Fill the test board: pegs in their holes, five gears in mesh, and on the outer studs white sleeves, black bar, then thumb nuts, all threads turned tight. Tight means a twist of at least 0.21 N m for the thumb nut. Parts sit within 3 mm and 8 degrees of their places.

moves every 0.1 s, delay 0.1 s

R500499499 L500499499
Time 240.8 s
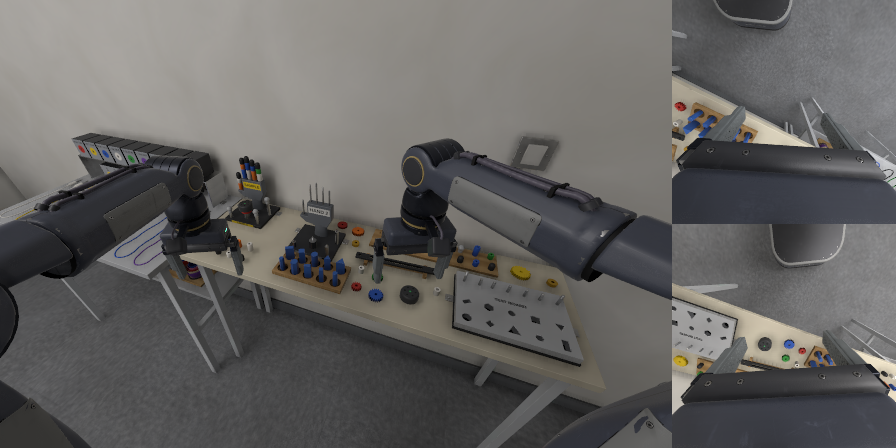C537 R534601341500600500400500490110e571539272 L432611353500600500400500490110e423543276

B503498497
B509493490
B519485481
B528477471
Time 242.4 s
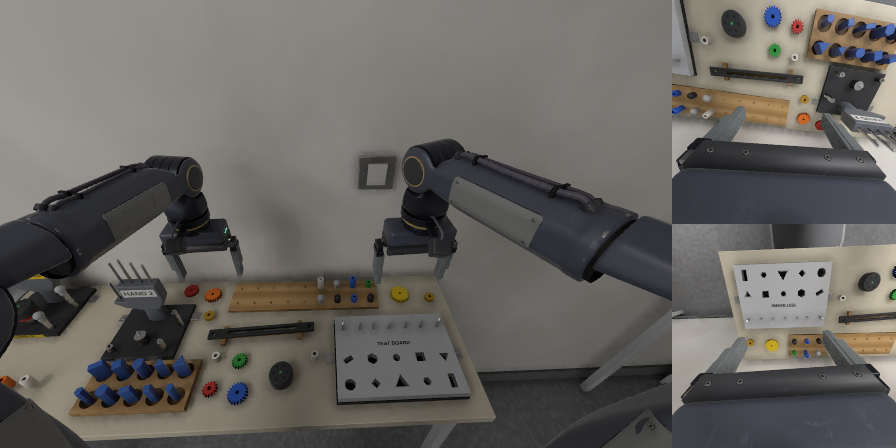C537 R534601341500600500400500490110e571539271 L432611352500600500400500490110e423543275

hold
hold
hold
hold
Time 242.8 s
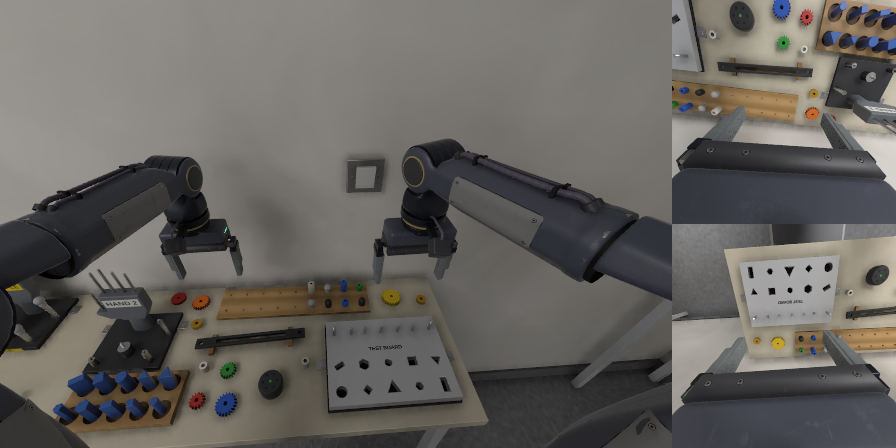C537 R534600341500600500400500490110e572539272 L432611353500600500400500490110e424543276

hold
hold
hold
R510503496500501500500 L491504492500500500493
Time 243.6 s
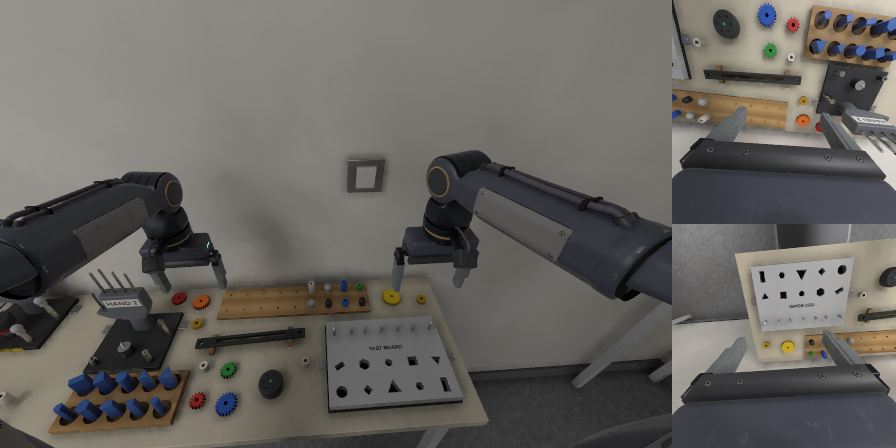C537 R546604338500600500400500493110e574539267 L422616345500600500400500490099e421542270

R555517483500504500500 L454523460500501500466
R557517483500504500500 L454523460
R557517482500504499500 L454523460500501500482
R556517482500503499500 L458521464
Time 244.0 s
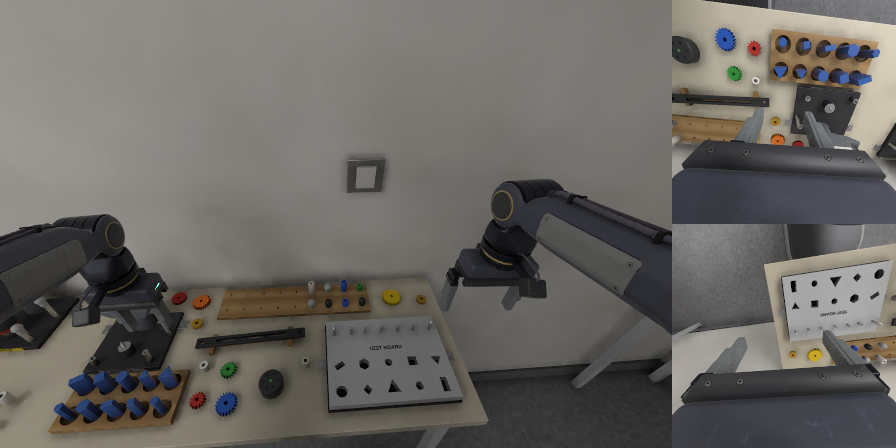C537 R570612331499600500400499499110e577539256 L403627328500600500400500492051e417541258

R555516483500503500500 L464518469501500501495
R556517483500504500500 L473513476
R555517483501504499500 L482508484
R557517483501504499500 L491504492
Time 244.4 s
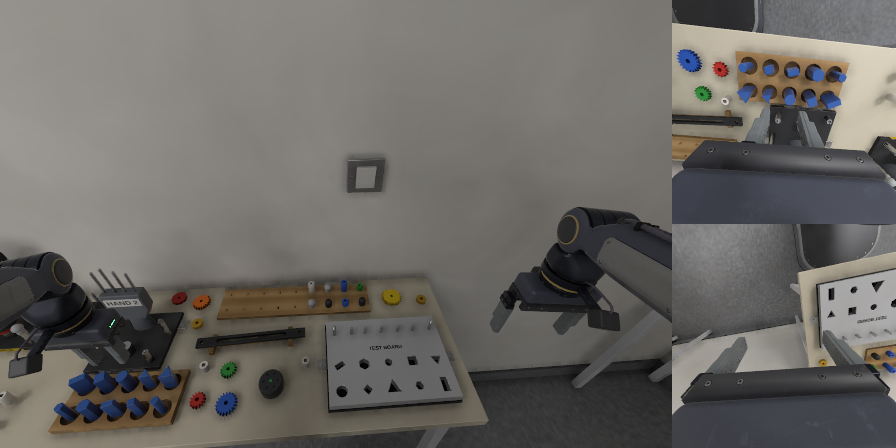C537 R597620323499600500400499504110e576539251 L388634316500600501400500492040e416540252

R555516484500503499500 L497501497
R550515485500503499500
R543513487500503499500
R533509489
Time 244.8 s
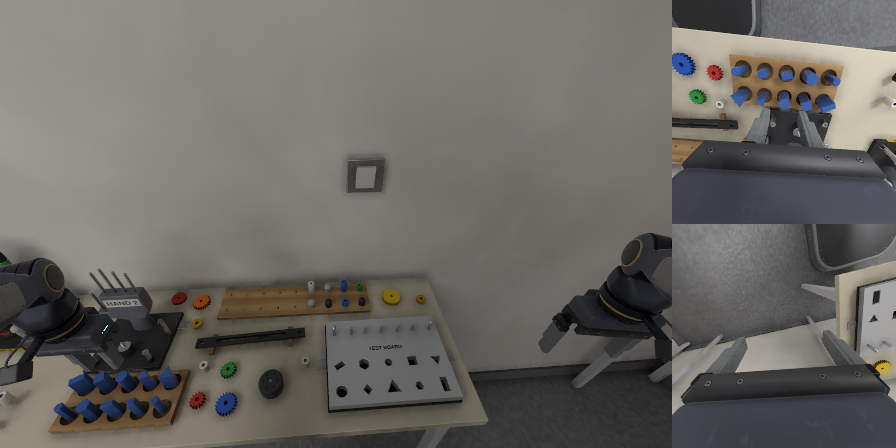C537 R616626318500600500400500508110e576539256 L387635315500600501400500492040e416540251

R522506493500501500500
R510503497
R503501498
hold
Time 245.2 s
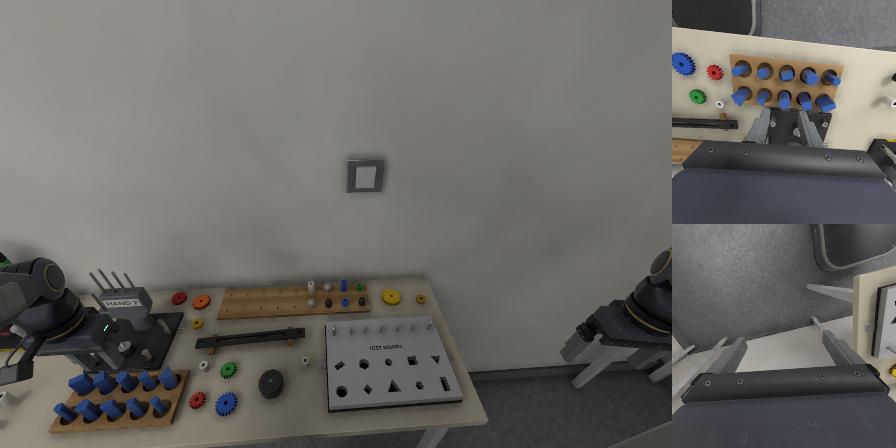C537 R624629315500600500400500510110e577539261 L387635315500600500400500492040e416540251

hold
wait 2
R499499499
L500499498
hold
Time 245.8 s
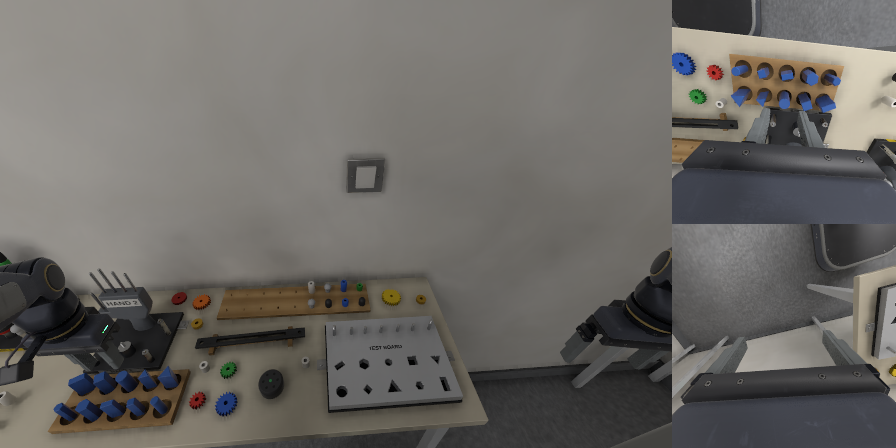C537 R624629315500600500400500510110e577539260 L387635315500600500400500492040e416540251

R500499499
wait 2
L508503496500501500500
L519506492500501500490
L531510487
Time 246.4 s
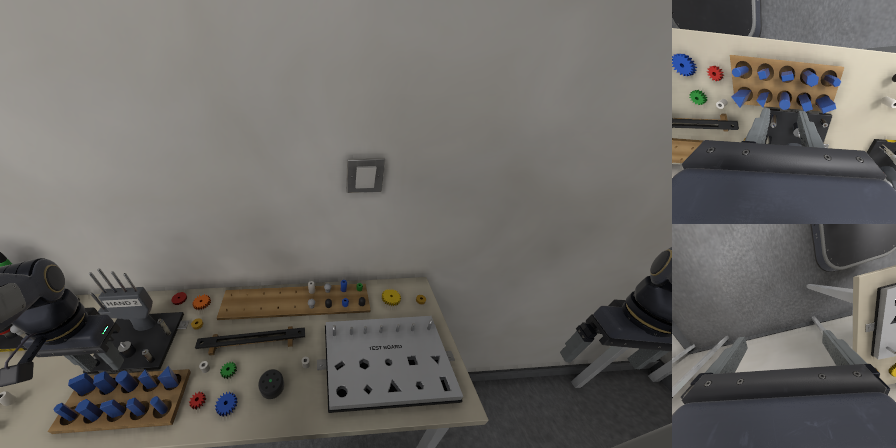C537 R624629315500600500400500510110e577539260 L390636314500600500400500493040e417540249

L539513483499500499484
L539516482
L533517485
L523515490500501500500
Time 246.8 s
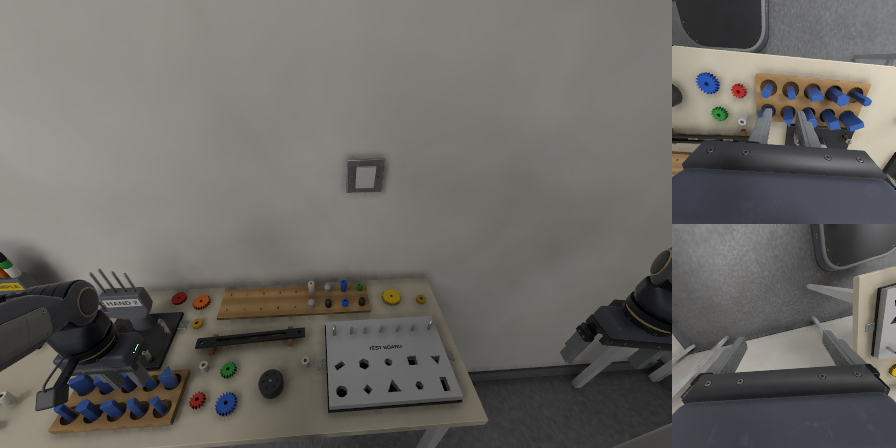C537 R624629315500600500400500510110e577539260 L405642308500600499400500493024e418539244

L514512494
L505507497
hold
hold
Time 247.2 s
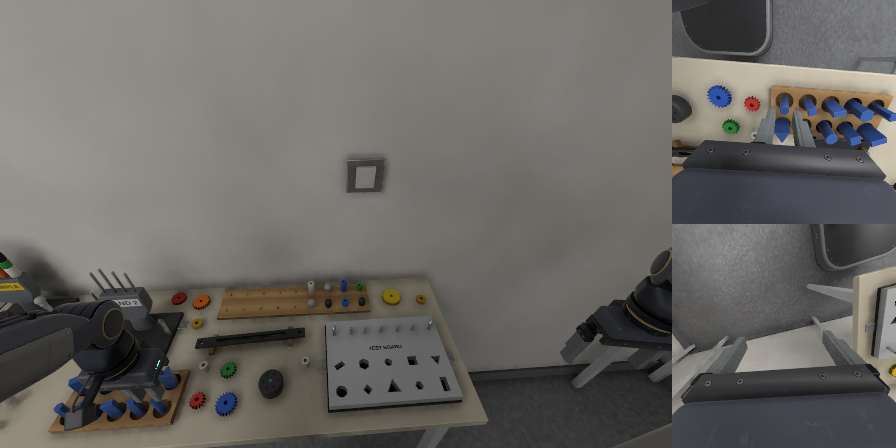C537 R624629315500600500400500510110e577539260 L410646306500600500400500494024e418539245

L500500499
L500501499
L500505499500499500500
L499510499501499500500
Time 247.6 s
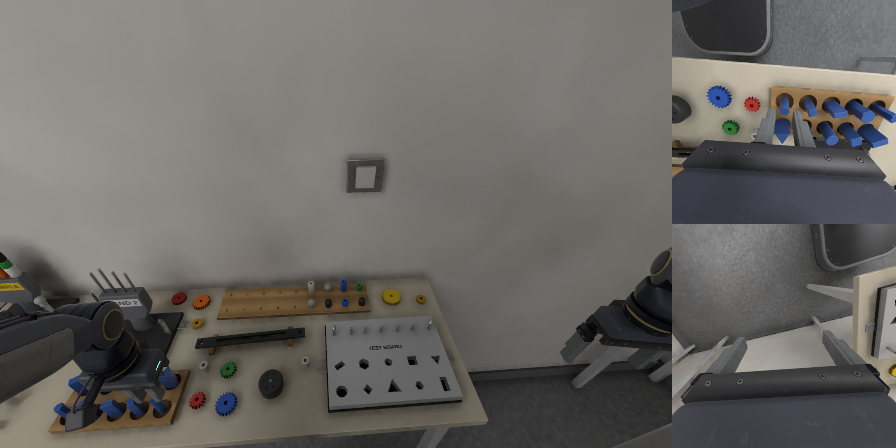C537 R624629315500600500400500510110e577539260 L410646306500600500400500494024e418539245

L499514499
L500515499
L500514499
L500511499500500500476
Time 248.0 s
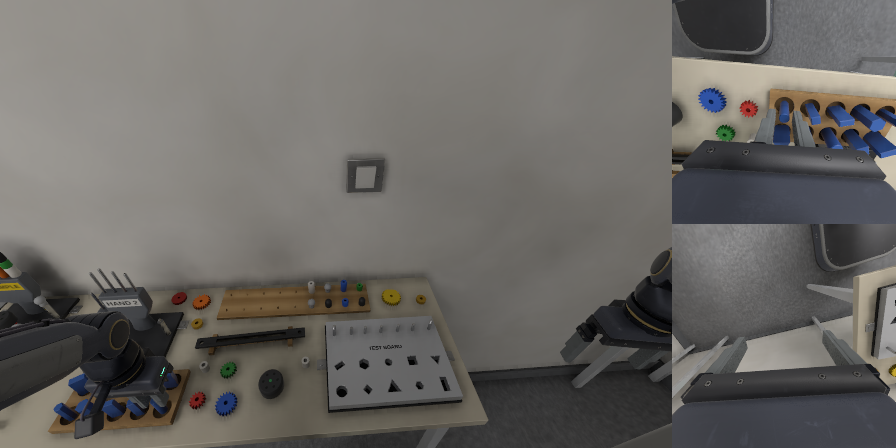C537 R624629315500600500400500510110e577539260 L410653306500600500400500493024e417540250

L500506499
hold
hold
L500498499
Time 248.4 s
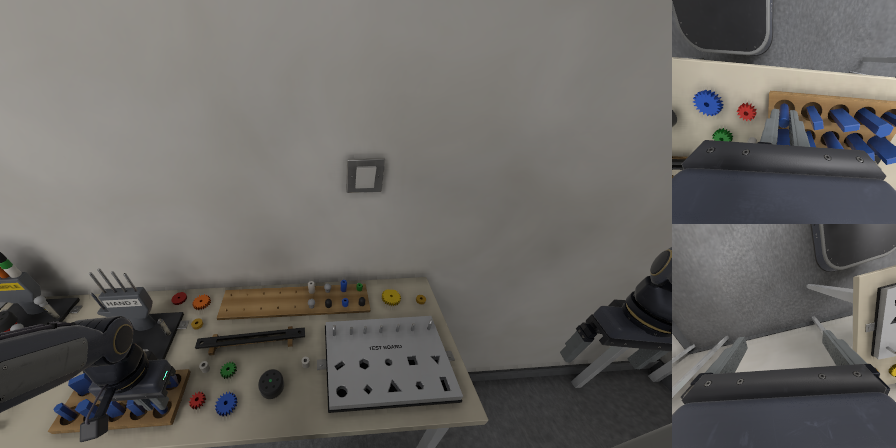C537 R624629315500600500400500510110e577539260 L410655305500600500400500493014e417540251

L500488499
L500476500
L502464500
L507460501
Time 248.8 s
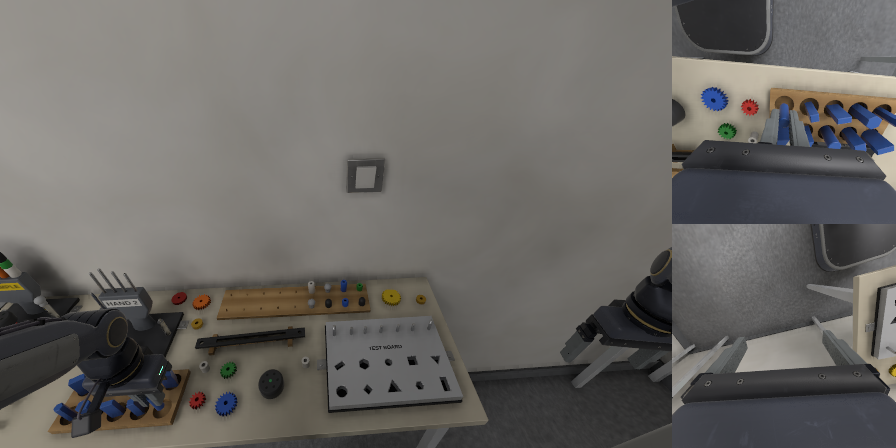C537 R624629315500600500400500510110e577539260 L410648306500600500400500493014e418539247

L523465504
L540476507
L553486510
L560495511
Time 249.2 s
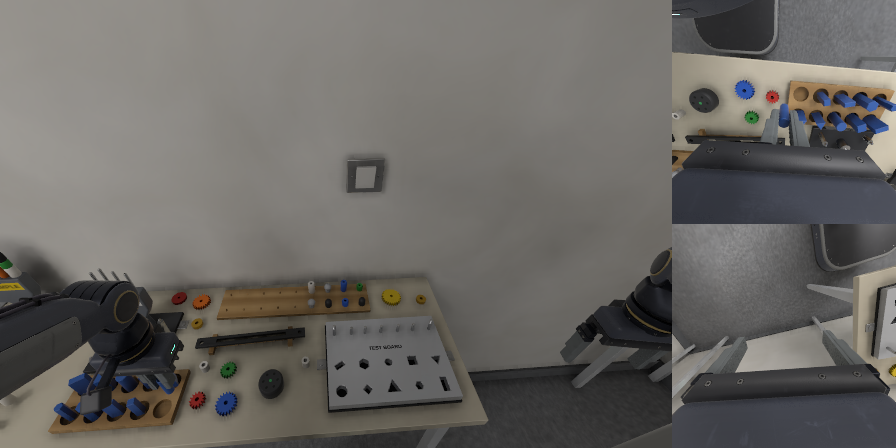C537 R624629315500600500400500510110e577539260 L426635309499600500400499493014e419539240

L562500511
L563500511
L563500511
L563500512
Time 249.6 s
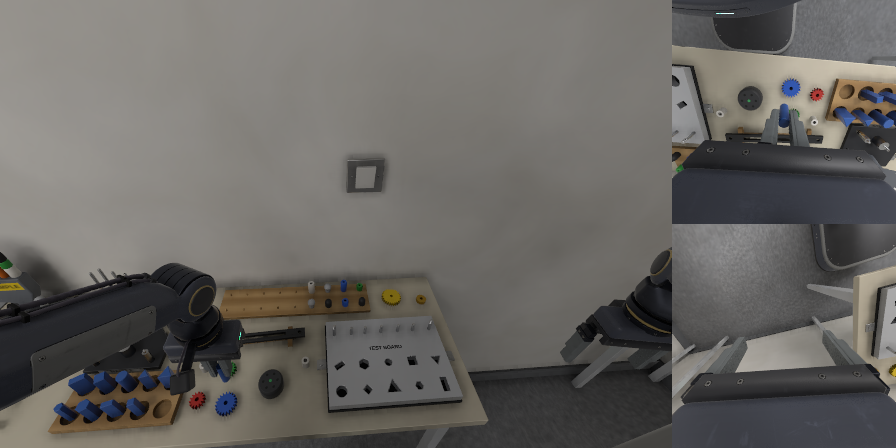C537 R624629315500600500400500510110e577539260 L452634314499600500400499493014e420539253

L562500512
L563500512
L563500511
L563500511
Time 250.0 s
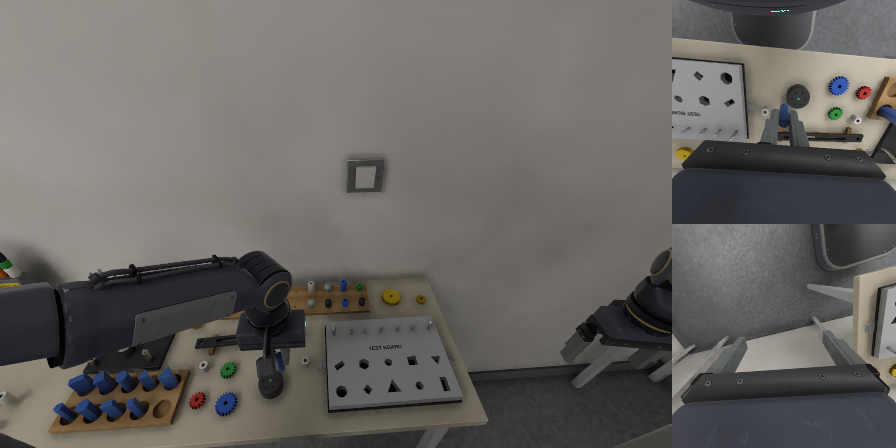C537 R624629315500600500400500510110e577539260 L479635319499600500400499493014e428540271

L562500511
R499499499 L561500512501499499500
L561500511
L561500511
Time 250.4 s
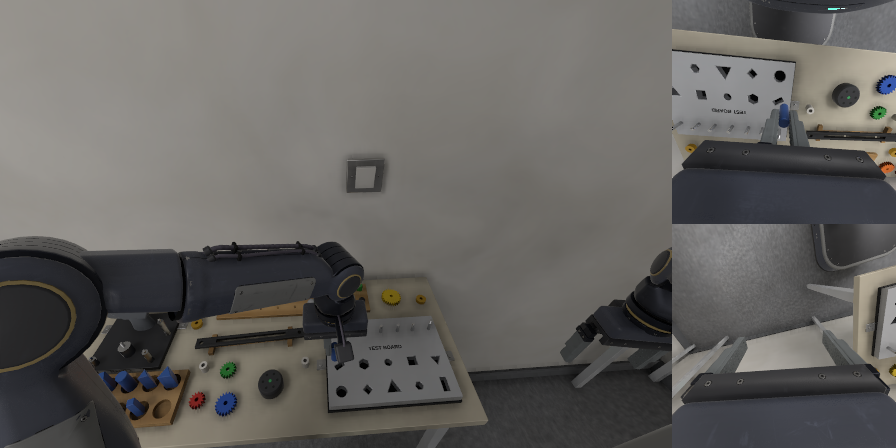C537 R623629315500600500400500510110e577539260 L506635324500600500400500492014e445544286

L556504510
L550509509
L536517507
L523522505
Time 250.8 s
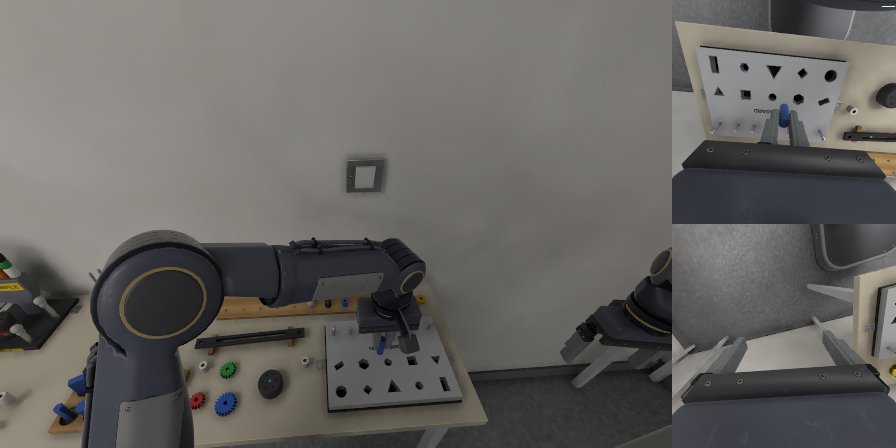C537 R623629315500600500400500510110e576539260 L527639328500600500400500492014e462551294

L511523502
L503519500
L499511499
hold
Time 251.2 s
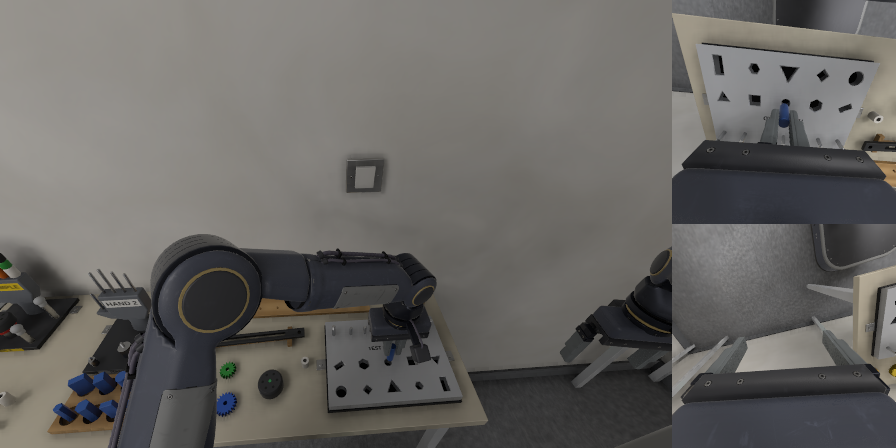C537 R623629315500600500400500510110e576539260 L530647329500600501400500492014e466554297

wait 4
L498499499
hold
hold
hold
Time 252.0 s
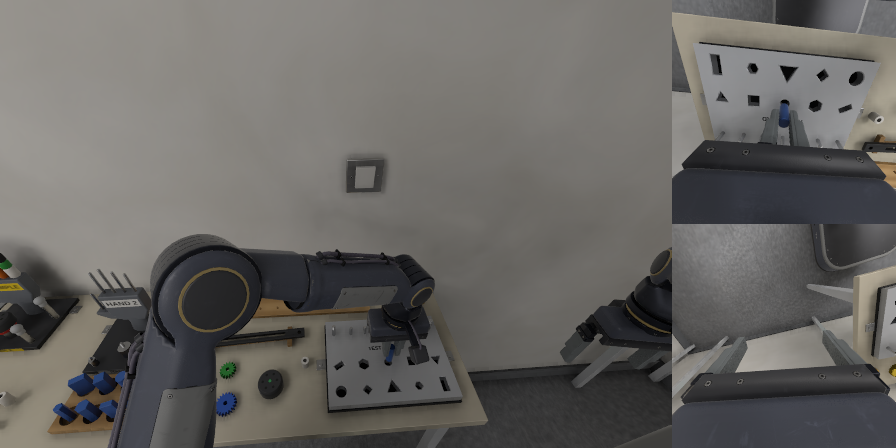C537 R623629315500600500400500510110e576539260 L529647329500600501400500492014e466554297

L499500499
L499502498
L499505498
L499505498
L499505498
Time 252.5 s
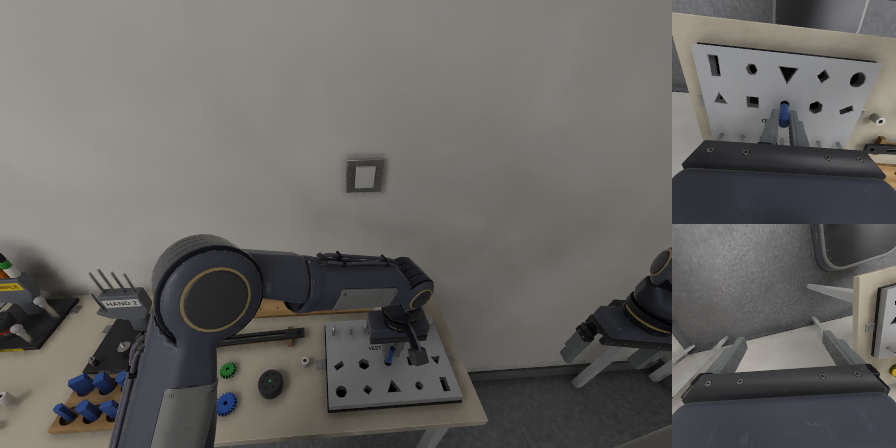C537 R623629315500600500400500510110e576539260 L529649328500600501400500492014e466554297

L499505499
L499505499
L499505499
L499505499
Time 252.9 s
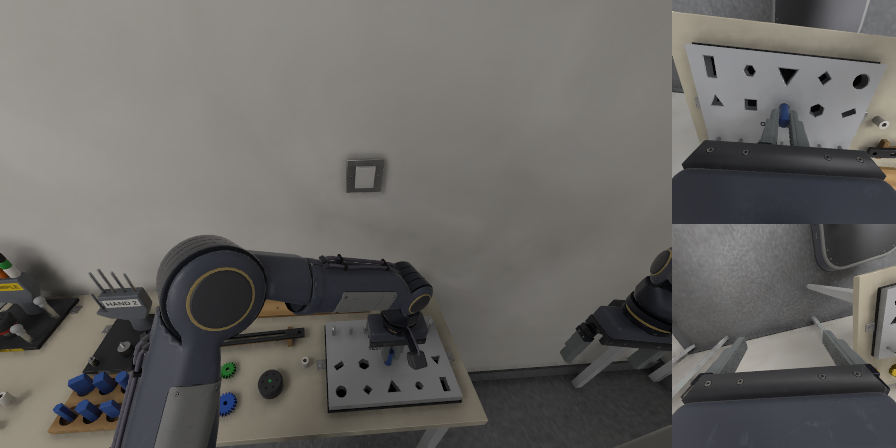C537 R623629315500600500400500510110e576539260 L529651328500600501400500492014e467555298

L499505499
L499505499
L499505499
L499504499500500500510
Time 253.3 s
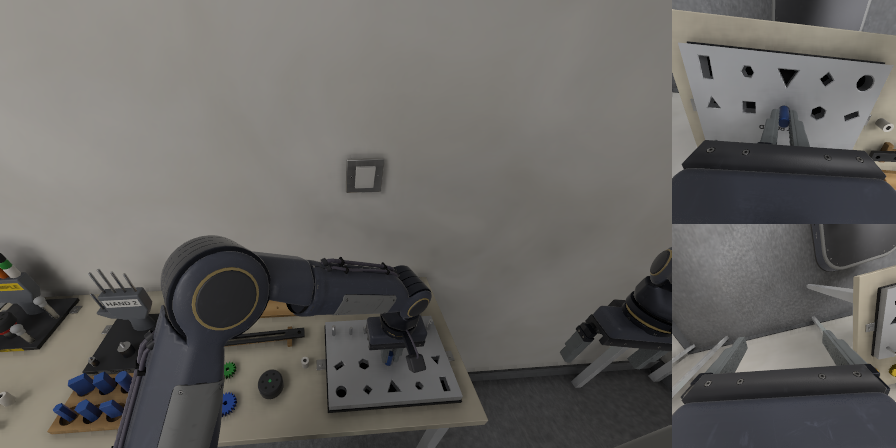C537 R623629315500600500400500510110e576539260 L529653328500600501400500492014e468555298

hold
hold
hold
hold
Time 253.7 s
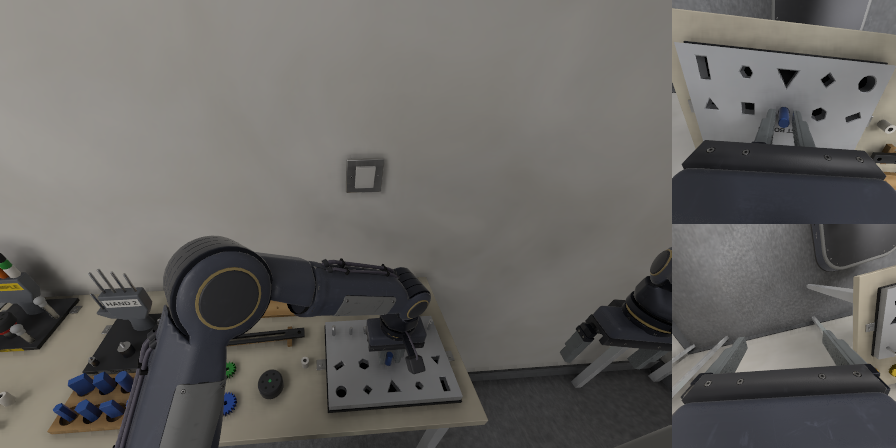C537 R623629315500600500400500510110e576539260 L529654328500600501400500492024e468556298

hold
hold
hold
L498488499
L494477498
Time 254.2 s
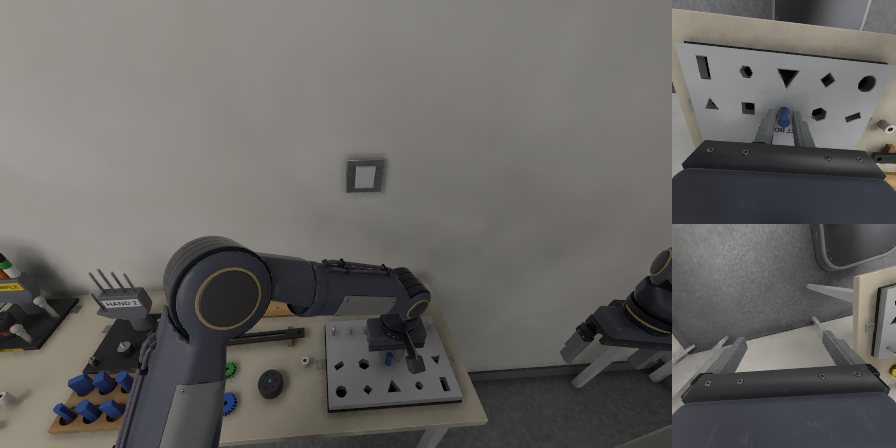C537 R623629315500600500400500510110e576539260 L529652328500600500400500492024e467555298

L480473496
L464475493e465483488
L450483492500499500500
L442492490
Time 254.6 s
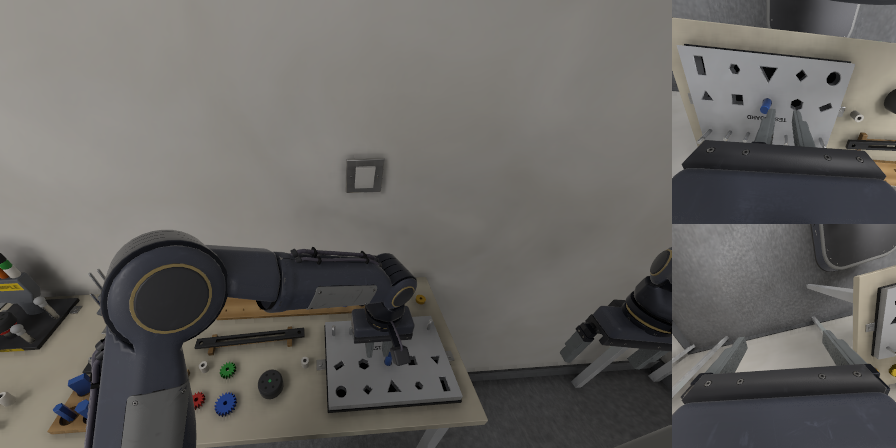C537 R623629315500600500400500510110e576539260 L519643326500600501400500492024e459550294

L438498489499499500500
L438499489499499500500
L438499489
L440499489500499501500
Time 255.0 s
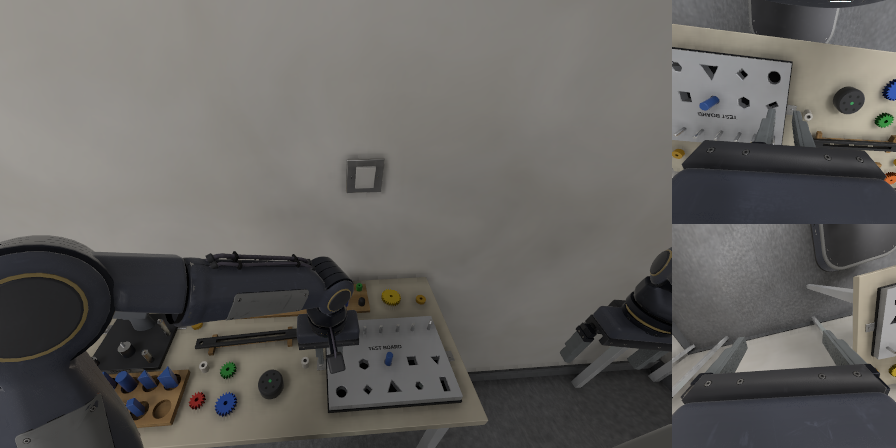C537 R623629315500600500400500510110e577539260 L490642322501600500400501491024e436543281

L439500490
L439500490500499500500
L437499489500499500500
L438499489
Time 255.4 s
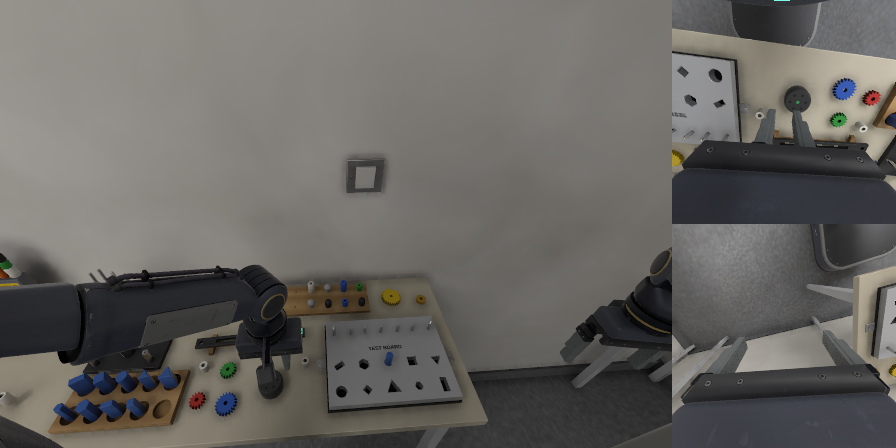C537 R623629315500600500400500510110e577539260 L467642318501600500401501490024e426540270

L438499489500499501500
L438500489500499501506
L439500490499499501500
L439499490
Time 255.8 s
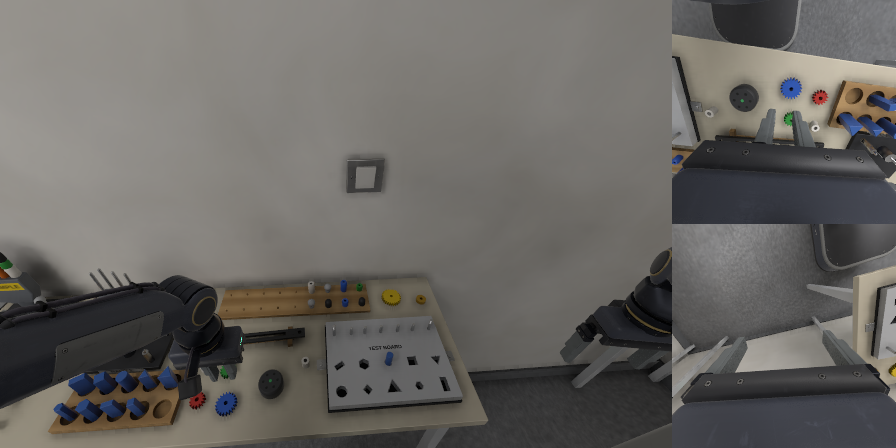C537 R623629315500600500400500510110e577539260 L438642313501600500401501488024e418539251

L438499490500499500500
L438499490
L438500490500499501500
L438500490
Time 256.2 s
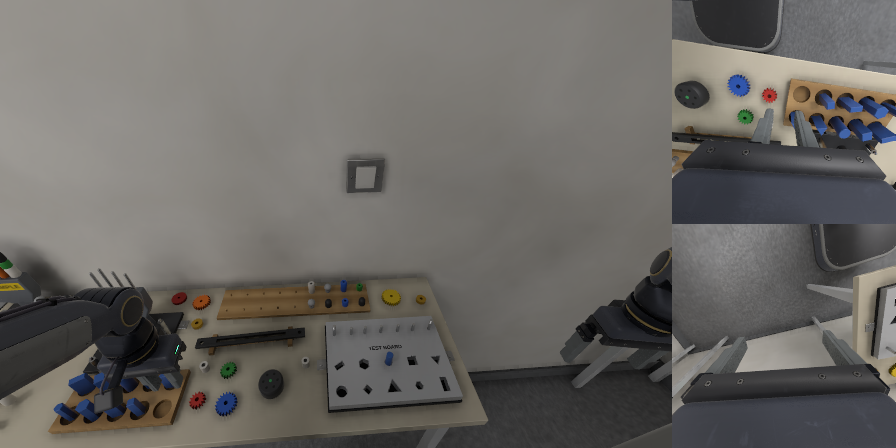C537 R623629315500600500400500510110e577539260 L415642309501600500401501487030e418539245

L438500491500499501500
L440500491
L445502491500499501500
L452504492500499501500
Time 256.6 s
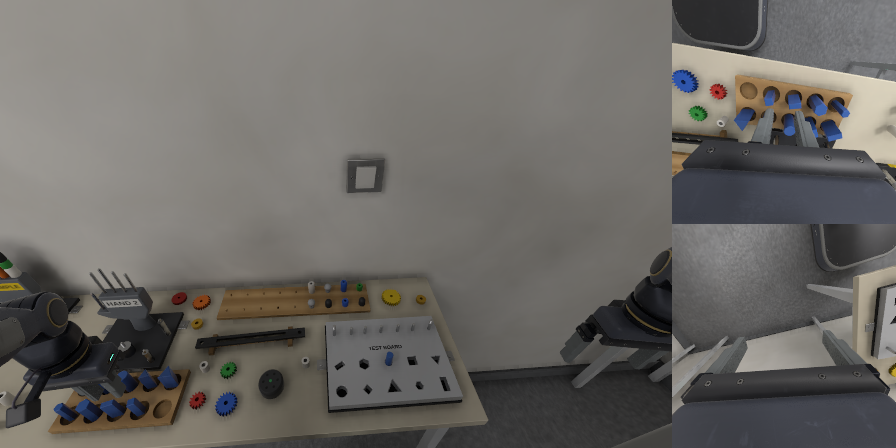C537 R624629315500600500400500510110e577539260 L387643305501600500401501486030e417540248

L466508494
L481509497
L492506498
hold
